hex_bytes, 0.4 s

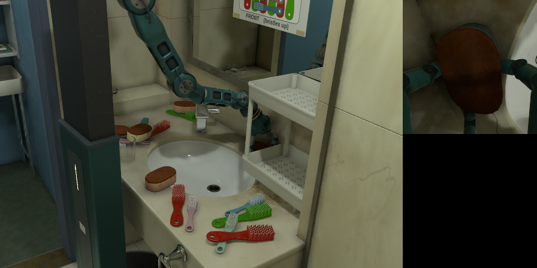R 267 821 1585, 14 98 16, -98 11 17, 84, tips 0 -47 152, 45 26 152, -44 26 152. Base. Camera 855, 1 43 90, 100 -3 0

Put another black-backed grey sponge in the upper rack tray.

7E87FC73A8008008009E78008467F47C07E87FB8347E07F2800800800
